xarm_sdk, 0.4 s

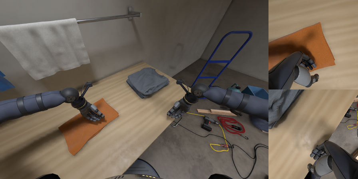R 419 -223 879, -35 69 -64, 45 -47 -76, 20, tips 15 29 124, 21 64 125, 4 64 125, -13 64 122, -28 67 109. L 402 202 879, -26 -73 -64, -39 -53 76, 20, tips 15 -30 124, 21 -64 125, 4 -65 125, -12 -65 122, -27 -67 109. Base. Head 0 46. Camera 131 0 1393, 70 0 -72, 0 -100 0
right.set_servo_cartesian([418.6, -223.0, 878.5, -130.0, -8.3, 34.2])
right.set_gripper_position(181)
right.move_thumb(15.2, 28.9, 124.2)
right.move_index(20.9, 64.5, 125.3)
right.move_middle(4.1, 64.3, 125.1)
right.move_ring(-12.7, 64.4, 121.7)
right.move_little(-27.9, 66.9, 109.2)
left.set_servo_cartesian([401.8, 202.1, 878.9, 130.2, -8.5, -26.6])
left.set_gripper_position(178)
left.move_thumb(14.9, -29.5, 124.2)
left.move_index(21.0, -64.4, 125.1)
left.move_middle(3.7, -64.9, 125.0)
left.move_ring(-12.1, -65.0, 121.9)
left.move_little(-27.2, -67.2, 108.8)
base.move(0.0, 0.0, 0.0)
head.move(0.0, 45.9)

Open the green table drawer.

right.set_servo_cartesian([418.7, -222.1, 879.4, -130.0, -8.3, 34.2])
right.set_gripper_position(183)
right.move_thumb(15.0, 28.6, 124.3)
right.move_index(20.8, 65.1, 124.9)
right.move_middle(4.2, 64.5, 125.1)
right.move_ring(-12.7, 64.2, 121.7)
right.move_little(-28.5, 66.7, 109.9)
left.set_servo_cartesian([401.6, 202.5, 878.9, 130.2, -8.5, -26.6])
left.set_gripper_position(179)
left.move_thumb(14.8, -29.4, 124.2)
left.move_index(20.6, -64.2, 125.7)
left.move_middle(3.6, -65.5, 125.4)
left.move_ring(-12.1, -65.1, 121.8)
left.move_little(-27.1, -67.2, 108.8)
base.move(0.0, 0.0, -8.4)
